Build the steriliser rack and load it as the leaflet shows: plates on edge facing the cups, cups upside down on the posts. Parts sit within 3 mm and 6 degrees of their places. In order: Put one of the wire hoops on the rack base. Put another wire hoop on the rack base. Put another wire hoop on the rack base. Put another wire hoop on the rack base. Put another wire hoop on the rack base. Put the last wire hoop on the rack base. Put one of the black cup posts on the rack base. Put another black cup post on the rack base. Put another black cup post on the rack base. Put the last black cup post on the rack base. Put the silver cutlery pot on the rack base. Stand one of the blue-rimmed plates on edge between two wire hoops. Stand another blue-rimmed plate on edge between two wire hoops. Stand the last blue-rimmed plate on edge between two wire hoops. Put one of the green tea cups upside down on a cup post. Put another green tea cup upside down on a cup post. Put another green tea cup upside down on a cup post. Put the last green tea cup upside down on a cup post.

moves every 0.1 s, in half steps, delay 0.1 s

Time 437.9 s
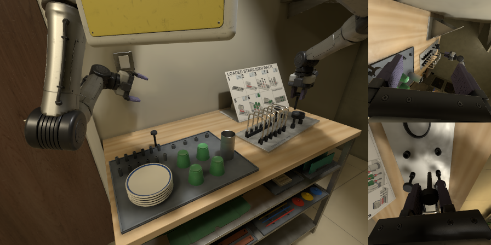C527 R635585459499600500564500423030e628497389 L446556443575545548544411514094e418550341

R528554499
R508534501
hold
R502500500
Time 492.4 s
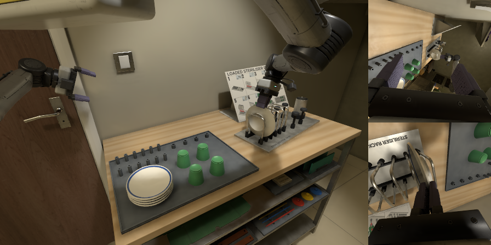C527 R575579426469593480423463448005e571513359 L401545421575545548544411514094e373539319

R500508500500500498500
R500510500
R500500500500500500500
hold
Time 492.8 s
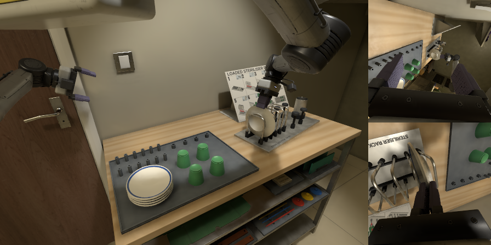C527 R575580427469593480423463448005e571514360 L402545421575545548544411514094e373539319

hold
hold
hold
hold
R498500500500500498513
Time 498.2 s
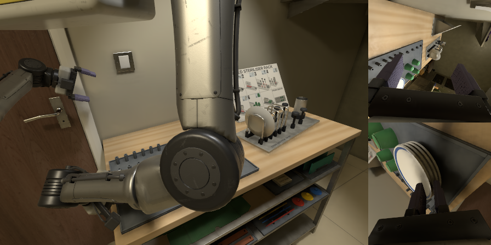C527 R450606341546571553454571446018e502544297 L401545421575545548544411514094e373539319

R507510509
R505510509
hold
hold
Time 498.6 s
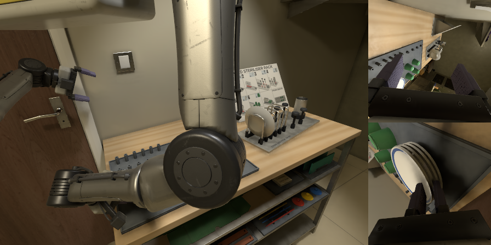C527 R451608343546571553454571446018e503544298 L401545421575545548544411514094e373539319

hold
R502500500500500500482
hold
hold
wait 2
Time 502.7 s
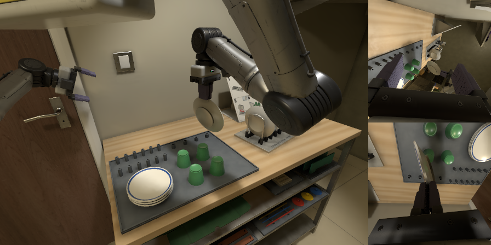C527 R514554398495600498425495434005e553535331 L401545421575545548544411514094e373539319

R591468556491504511500e597410543
R594468553491506511500e587406538
R596468551493506509500e572408531
R598468549493506509500e548430526
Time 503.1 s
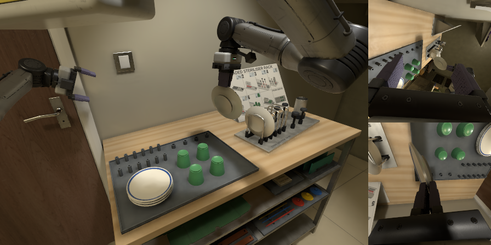C527 R533548410488599492424485437005e573517341 L401545421575545548544411514094e373539319

R598468545491506509500e536442525
R599468543491504509500e528450527
R601466541493504509500e521454530
R600468543493506509500e517454536
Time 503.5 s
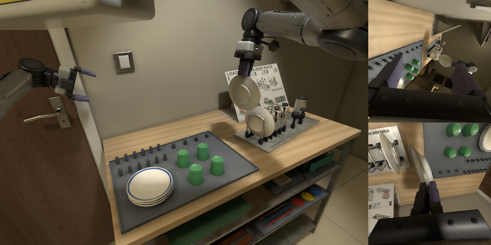C527 R553541419481597486423476441005e581504346 L401545421575545548544411514094e373539319

R600480543491506509500e510464543
R599492543491504507500e504468549
R579518533493504507500e498480544
R556540523496502504500e493494535
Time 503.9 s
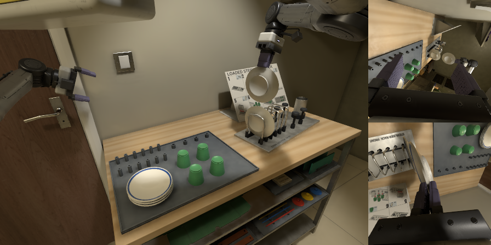C527 R573537428473595482422467446005e584496355 L401545421575545548544411514094e373539319

R529554511
R510552505
R498534500500500500500
R498514500
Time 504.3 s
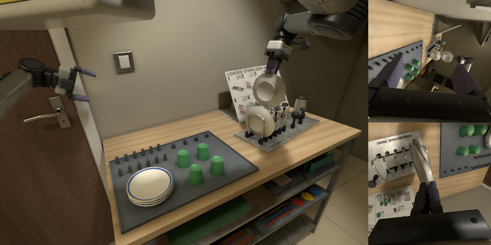C527 R581546431471594480423465447005e582496360 L401545421575545548544411514094e373539319

hold
hold
R504512500
R508526503500502502500
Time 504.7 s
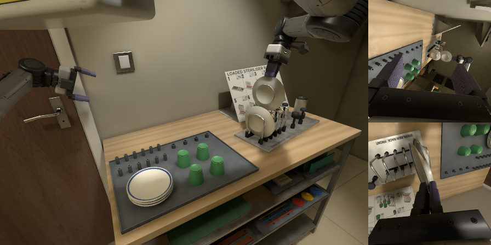C527 R581548431471594480423465447005e582497360 L401545421575545548544411514094e373539319

R510536505
R511538507
R511542507
R508544505
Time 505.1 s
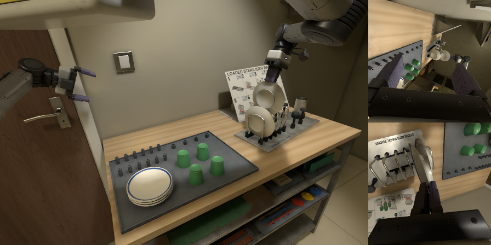C527 R583554432470593480422464448005e580499362 L401545421575545548544411514094e373539319

R502550500
R498554498
R494560497500500498500
R492560497
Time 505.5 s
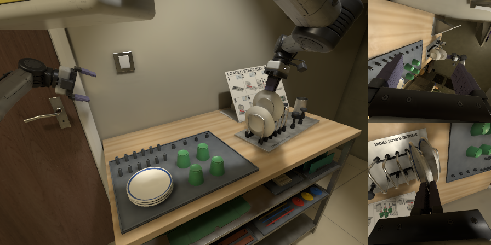C527 R584564432470593480422464448005e576503365 L401545421575545548544411514094e373539319

R492558495502500498500
R495550493502500498500
R498528496
R498510500
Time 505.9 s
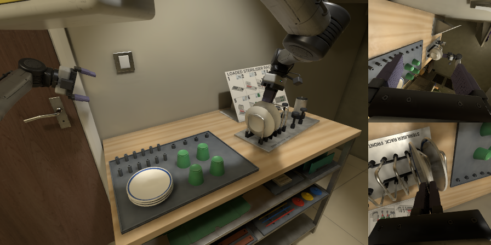C527 R582576431471594481422465448005e573508366 L401545421575545548544411514094e373539319

hold
hold
R502498500
hold
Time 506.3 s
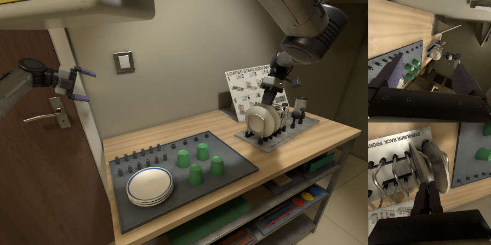C527 R582578431471594481422466448005e572508366 L401545421575545548544411514094e373539319

R504500502
R504502502
R504504502
R502504502
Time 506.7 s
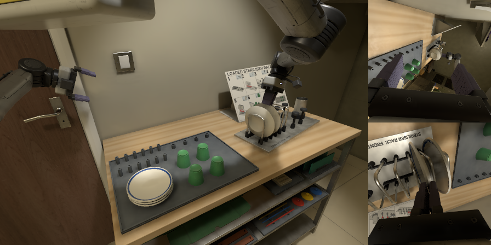C527 R583578431471594481422466448005e572508367 L401545421575545548544411514094e373539319

R500506502500500498500
R500508502
R500512498
R498500498
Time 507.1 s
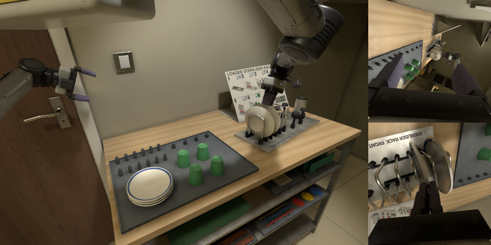C527 R583579432472594481422466448005e572508367 L402545421575545548544411514094e373539319

hold
hold
hold
hold
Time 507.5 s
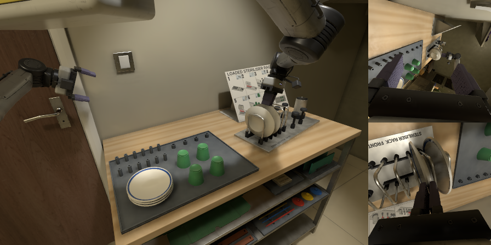C527 R583579432472594481422466448005e572508367 L401545421575545548544411514094e373539319

hold
R502500500500500500513
hold
R500500498
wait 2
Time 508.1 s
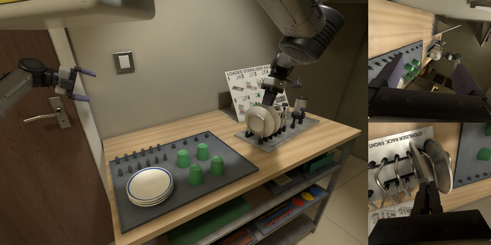C527 R583579432472594481422466448008e572508367 L401545421575545548544411514094e373539319

hold
hold
hold
R500476500
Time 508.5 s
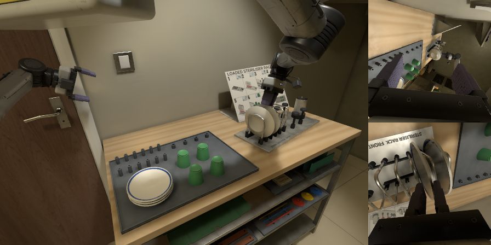C527 R583579432472594481422466448018e572508367 L401545421575545548544411514094e373539319

R496454498502500498500
R477450484505498494500
R449466463507498491500
R423492447511496489500
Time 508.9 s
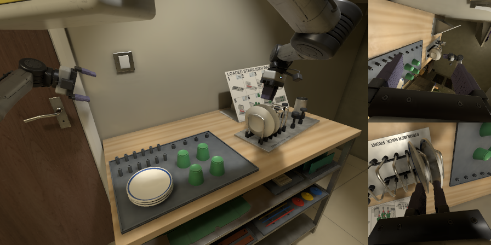C527 R580571430475595483421470446018e576506362 L402545421575545548544411514094e373539319

R413510438513496487500
R409520436513496485500
R409522438513496485500
R409522438515494485500
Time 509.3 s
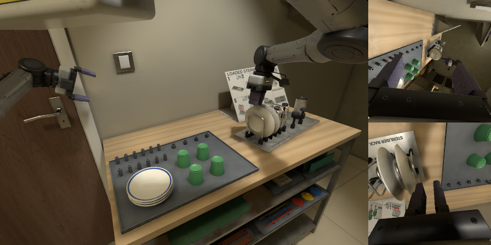C527 R562572417485599492420483442018e580506344 L401545421575545548544411514094e373539319

R409522438515494485500
R411522438513496485500
R409522440513496485500
R409520440514496483500
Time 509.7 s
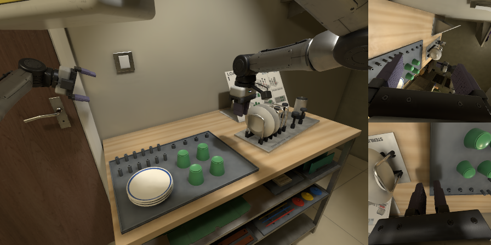C527 R544577404496600502421498438018e580508334 L401545421575545548544411514094e373539319

R409520438514496483500
R411520438513496485500
R411520438513494485500
R409520438514494483500
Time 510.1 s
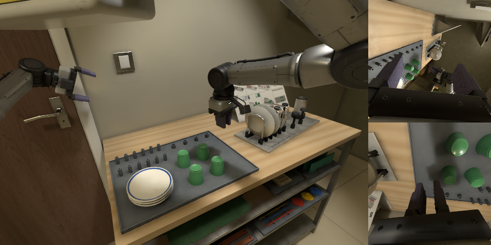C527 R526581392507599512424513437018e575514327 L401545421575545548544411514094e373539319

R409520438514496483500
R409520440516496483500
R411520440516496483500
R409518440514496483500
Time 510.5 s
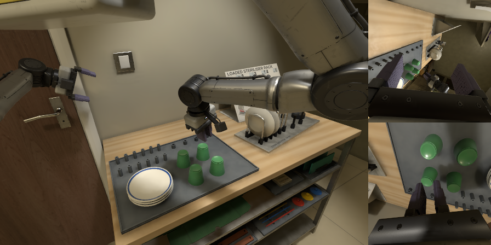C527 R507585379518596522428529436018e565525321 L401545421575545548544411514094e373539319

R411518438513496485500
R411518438513494485500e426544473
R411520438514494483500e422540475
R409518440516496483500e416538474
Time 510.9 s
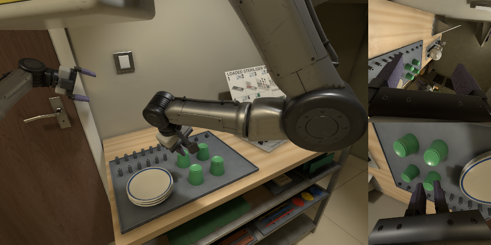C527 R489589366528591532434542437018e550535314 L401545421575545548544411514094e373539319

R409518440516496483500
R411518438514496483500
R411518438514496483500
R409518438513494485500e403516461
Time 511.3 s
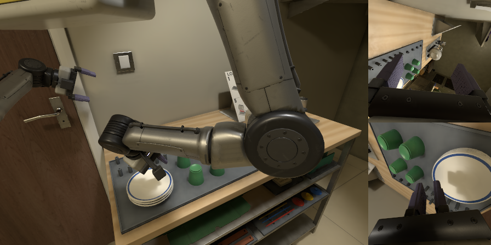C527 R471592353537583542442556441018e532542309 L401545421575545548544411514094e373539319

R409518440513494485500e393502438
R411520440513496485500e391494438
R419526442511496485500e401496461
R443538461509496491500
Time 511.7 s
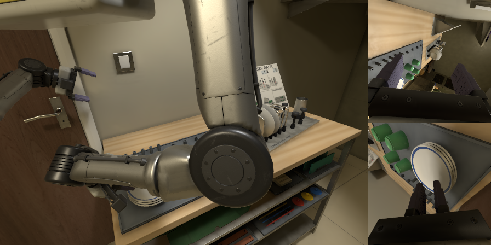C527 R452596341544574551451568445018e511543298 L401545421575545548544411514094e373539319

R472544481505498494500
R494532495
hold
R502502500
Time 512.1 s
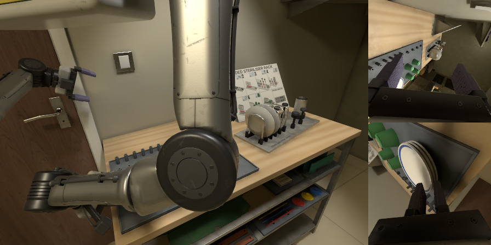C527 R446603337547570554454571447018e501544297 L401545421575545548544411514094e373539319

hold
R502502502
R507510509
R513520515500500502500
R516524518
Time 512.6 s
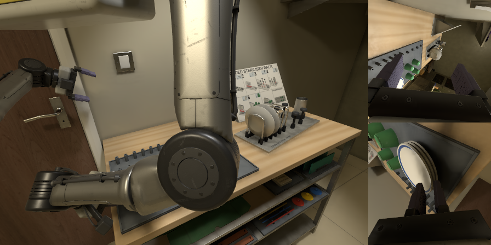C527 R447604337546570554454571447018e501544297 L401545421575545548544411514094e373539319

R514524517498500502500
R513518513
R509514511
R507512509
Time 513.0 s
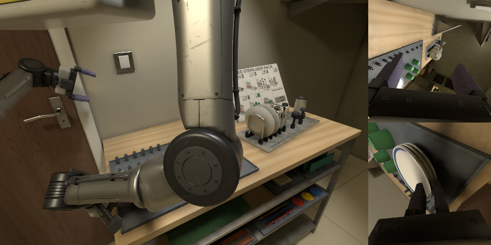C527 R450609341546571553453570446018e503545300 L401545421575545548544411514094e373539319

R505510509
R503506506
hold
hold
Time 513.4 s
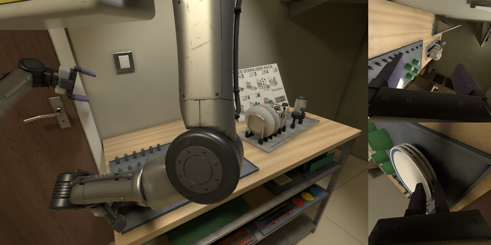C527 R451611342546571553453570446018e503545301 L401545421575545548544411514094e373539319

R502500502500500500482
hold
hold
hold
hold
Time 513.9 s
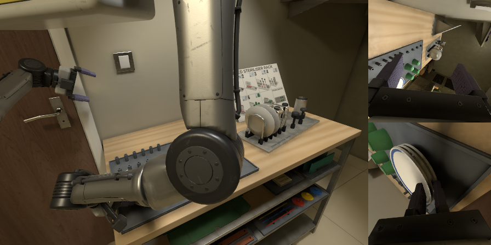C527 R451611342546572553453570446015e503545301 L401545421575545548544411514094e373539319

hold
hold
hold
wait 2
R498484498
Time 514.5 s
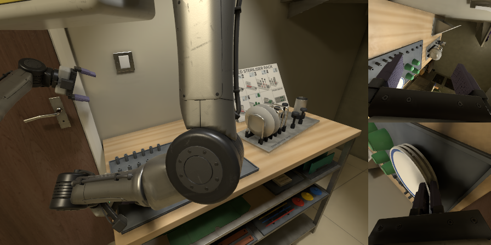C527 R451611342546571553453570446007e503545301 L401545421575545548544411514094e373539319

R498466496
R497452494
R496448496498500502500
R496444498491500507500e521494490
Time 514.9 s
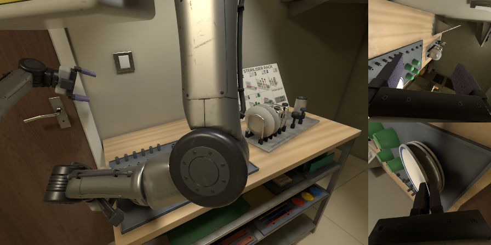C527 R451603342546571553453570446006e505544299 L401545421575545548544411514094e373539319

R500442498485500513500
R502444500480500516500
R502450500478500518500
R502456504478500520500
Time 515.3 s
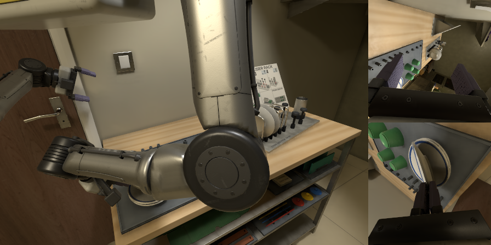C527 R451592341538581544447559439005e509543296 L401545421575545548544411514094e373539319

R503460506478500522500
R507462509476500522500
R511464513476500520500
R522460524478502518500
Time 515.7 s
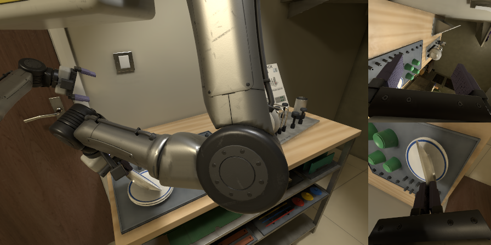C527 R452584343525592529440538430005e514541294 L401545421575545548544411514094e373539319

R537454537482502516500e530502519
R555456553487504513500e541504530
R570464569491504509500e545506536
R577468575493504507500e547504538
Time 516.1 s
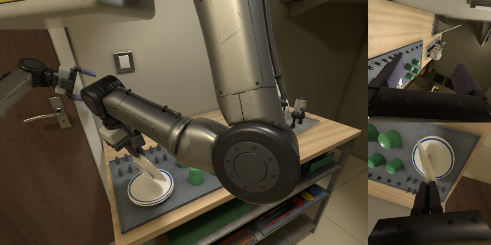C527 R460575351515597517435523428005e520542297 L401545421575545548544411514094e373539319

R577468575493504507500e546504542
R579468576493506507500
R577468575493506509500
R577468575493506509500
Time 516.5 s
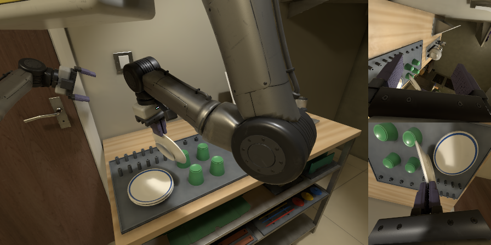C527 R476569367509599512431515429004e529542306 L401545421575545548544411514094e373539319

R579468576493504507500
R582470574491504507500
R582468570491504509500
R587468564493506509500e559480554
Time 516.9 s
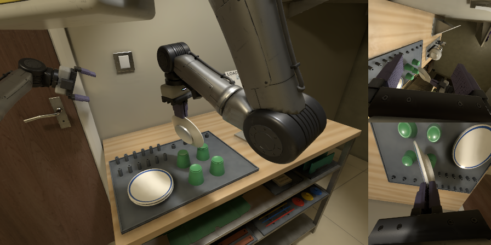C527 R493563382503600506428506430004e537542316 L401545421575545548544411514094e373539319

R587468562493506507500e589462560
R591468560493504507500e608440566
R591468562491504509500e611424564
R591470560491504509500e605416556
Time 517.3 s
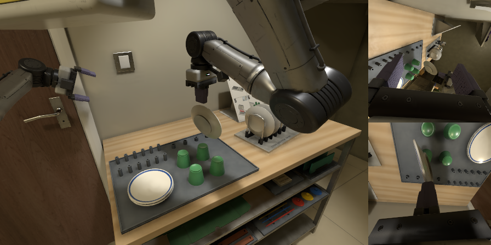C527 R510556395497600501426498433000e554535328 L401545421575545548544411514094e373539319

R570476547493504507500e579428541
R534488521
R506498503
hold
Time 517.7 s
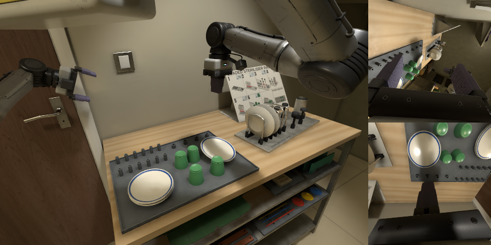C527 R522552403493600497425493434000e569521337 L402545421575545548544411514094e373539319

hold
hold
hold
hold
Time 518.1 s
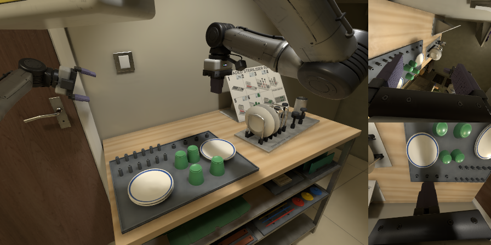C527 R522552402493600497425493434000e569521337 L401545421575545548544411514094e373539319

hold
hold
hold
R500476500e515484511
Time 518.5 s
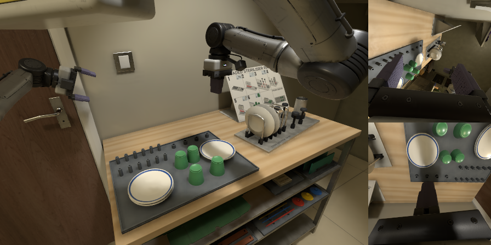C527 R522552402493600497425493434000e569521337 L401545421575545548544411514094e373539319

R502456500500502502522e528466519
R508462497499512506500e535458507
R511490491499522510500e533460485
R513522485499530514500
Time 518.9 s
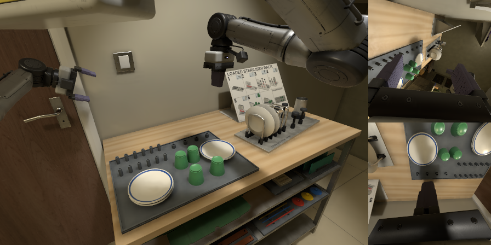C527 R523546402490600497422491439000e574516339 L401545421575545548544411514094e373539319

R516542483498534518500
R518552484498536518500
R517552486498536518500
R517552486500536518500
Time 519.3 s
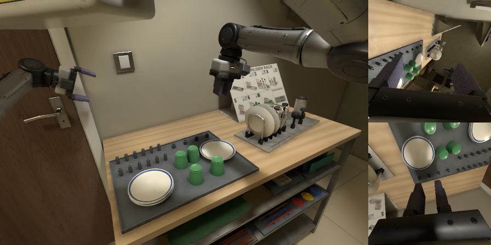C527 R526554399479598500411480459022e577513329 L401545421575545548544411514094e373539319

R517552486500534518500
R517552486501534516500
R517552488499536516500
R517552486498536518500
